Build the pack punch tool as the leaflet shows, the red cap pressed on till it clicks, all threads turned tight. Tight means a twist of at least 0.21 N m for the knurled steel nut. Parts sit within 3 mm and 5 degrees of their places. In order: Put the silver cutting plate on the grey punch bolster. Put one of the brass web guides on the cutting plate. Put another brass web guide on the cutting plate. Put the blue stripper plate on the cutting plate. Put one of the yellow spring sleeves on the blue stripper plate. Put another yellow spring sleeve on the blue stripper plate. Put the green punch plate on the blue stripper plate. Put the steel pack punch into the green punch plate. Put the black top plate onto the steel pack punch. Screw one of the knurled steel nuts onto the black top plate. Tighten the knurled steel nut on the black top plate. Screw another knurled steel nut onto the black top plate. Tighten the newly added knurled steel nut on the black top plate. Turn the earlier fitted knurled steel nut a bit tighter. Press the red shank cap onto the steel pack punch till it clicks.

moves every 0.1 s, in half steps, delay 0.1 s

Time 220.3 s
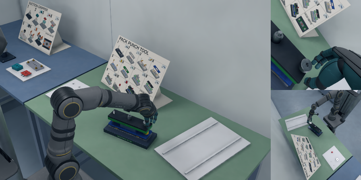C534 R520725516499600500547500588033t513517604i520562605m505562605e449650453

R446500528
R441500520
R451500497t508507501
R473500469t507508500
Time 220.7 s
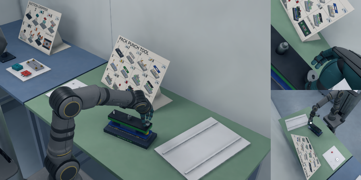C534 R513726521500600500547500588038t509511604i520562605m505562605e446650453

R508500453t502502500
R537498458t499500500
R556500471
R561500480t499499500m499494499
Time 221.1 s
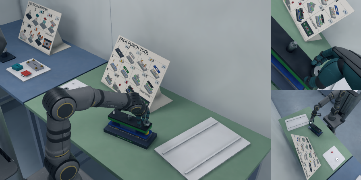C534 R511725517500600500547500588035t514517605i520562605m506567606e443649450

R550502505m499494499
R530500532m500498500
R496500546m500501500
R465500541m500501500
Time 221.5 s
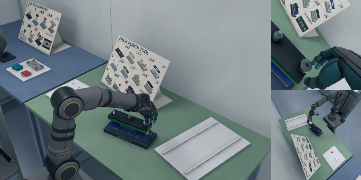C534 R520726516499600500547500588032t513517605i520562605m505561605e449650453

R446500528
R441500520
R453500497t508507500
R475500468t506508500
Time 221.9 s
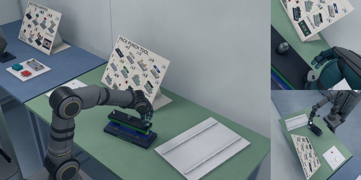C534 R513726522500600500547500588038t509511605i520562605m505562605e446650453

R506500454t501503500
R537500458t499500500
R555500469
R560502478m499494499
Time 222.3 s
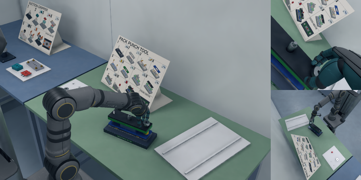C534 R511725517500600500547500588034t514518605i520562605m506567606e443649450

R548500505m500494499
R532500532m500499500
R497500547
R467500540
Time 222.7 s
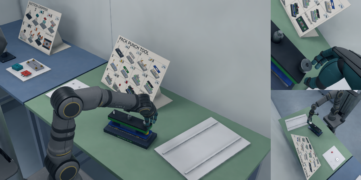C534 R520726516499600500547500588032t513517605i520562605m505561605e449650453

R446500528
R441500520t506503500
R450500495t509507500
R473500469t507508500
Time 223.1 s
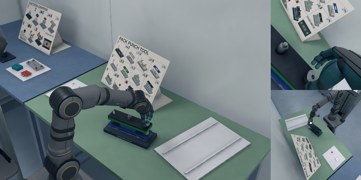C534 R513726521500600500547500588039t509511605i520562605m505562605e446650453

R508500453t501502500
R537500458t499500500
R556500471
R559502476m499494499
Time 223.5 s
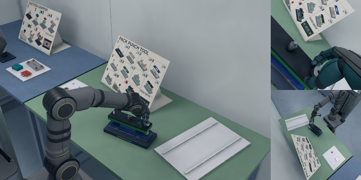C534 R511726517500600500547500588035t514517604i520562605m506567606e443649450

R544500481m499494499
Rm500499499
hold
Rm500501500
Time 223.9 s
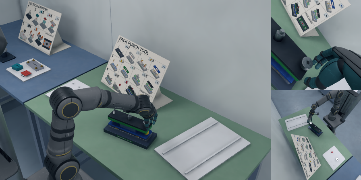C534 R519726514499600500547500588032t513517604i520562605m505561605e447650452

hold
hold
R506502523
R508502544
R489502550
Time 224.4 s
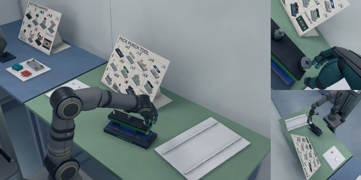C534 R520726515500600500547500588033t513517604i520562605m505562605e448650452

R465500541
R446500528
R441500520
R453500497t508507500
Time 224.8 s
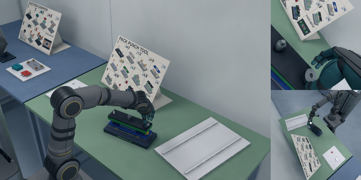C534 R515726521500600500547500588040t507510604i520562605m505562605e448650454

R472500467t506508500
R506500454t501502500
R537500458
R556500471
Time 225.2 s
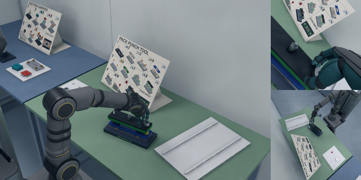C534 R510726517500600501547500588034t514518604i520562605m506566606e443649450

R561502480t499499500m499494499
R548500505m500494499
R532500532m500498500
R496500546m500501500
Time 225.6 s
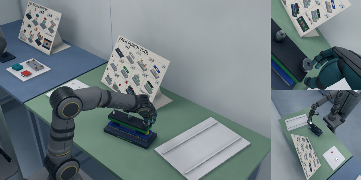C534 R519726515500600500547500588033t513517604i520562605m505561605e447650452

R467500540m500501500
R446500528
R441500520t505503500
R452500495t509507500
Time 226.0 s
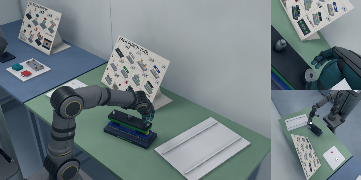C534 R515726521500600500547500588040t506510604i520562605m505562605e448650454

R473500469t507508500
R508500453t502502500
R537500458t499500500
R556500471
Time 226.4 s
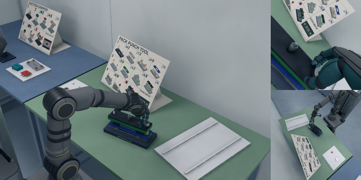C534 R511726517500600501547500588034t514517604i520562605m506566606e443649450

R560502478m499494499
R548500505m499494499
R530502532m500499500
R496500546
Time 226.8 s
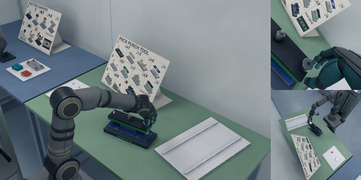C534 R519726515500600500547500588032t513517604i520562605m505561605e447650453

R465500541
R448498528
R441500520t505503500
R453500497t508507500
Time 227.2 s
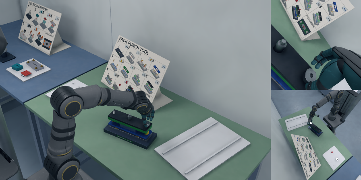C534 R515726521500600500547500588039t507510604i520562605m505562605e448650454

R473500469t507508500
R508500453t501502500
R537498458
R556500471
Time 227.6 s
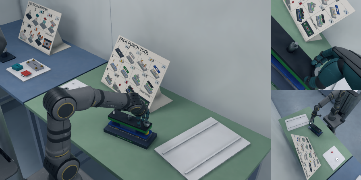C534 R511726517500600501547500588034t514518604i520562605m506566606e443649450

R561502480t499499500m499494499
R550502505m499494499
R530500532m500498499
R496500546m500501500
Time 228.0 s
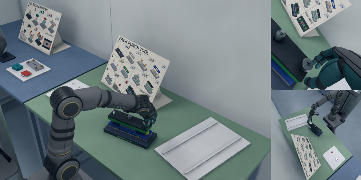C534 R519726515500600500547500588033t513517604i520562605m505561605e447650453

R465500541m500501500
R446500528
R441500520
R448500496t511505501
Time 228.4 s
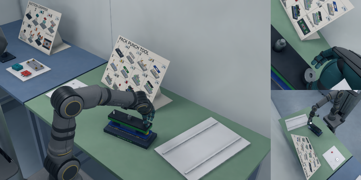C534 R515726521500600500547500588039t504510604i520562605m506562605e448650454

R471500470t510508500
R506500454t503503500
R537498458t499501500
R558500470
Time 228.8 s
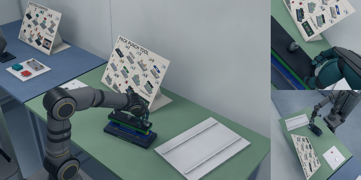C534 R511726517500600501547500588034t515517604i520562605m506566606e443649450

R561500475m499494499
R546500480m499494499
hold
Rm499500500
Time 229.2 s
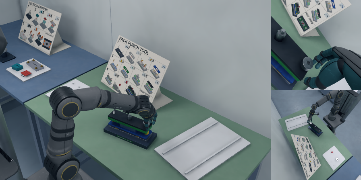C534 R519726514500600500547500588033t513517605i520563605m505562605e447650452

Rm500501500
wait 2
R508500523
R508500544
R490502552
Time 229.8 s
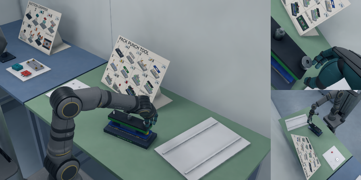C534 R519726514500600500547500588033t513517605i520562605m505562605e448650453

R466500543
R448500528
R441500520
R448500496t511506500
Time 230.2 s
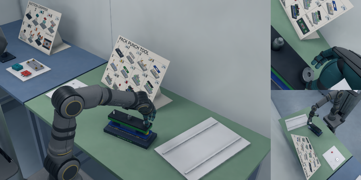C534 R517726520500600500547500588038t504512604i520562605m505562605e448650454

R469500470t511509500
R508500453t503503500
R539500458t499500500
R556500471
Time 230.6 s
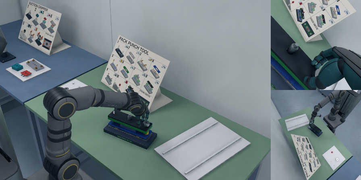C534 R510726518500600500547500588033t515518604i520562605m506564605e443649450

R559500476m499494499
R544500481m499494499
Rm500498500
Rm500500501
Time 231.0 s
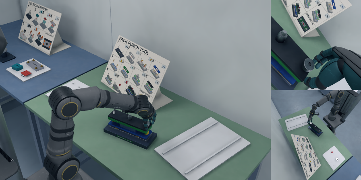C534 R519726514500600500547500588033t513517604i520563605m505562605e447650452

Rm500501500
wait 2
R499480504t500495500i500505500m500505500
R496462512
R483450539499498498500
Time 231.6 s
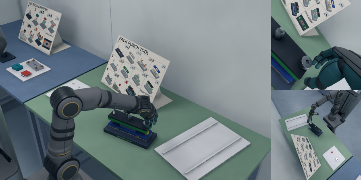C534 R519726514500600500547500588035t513516604i520563605m505563605e447650453

R469456571497496499500
R454470602495492497500
R443482620495492497500
R437490626497490497500
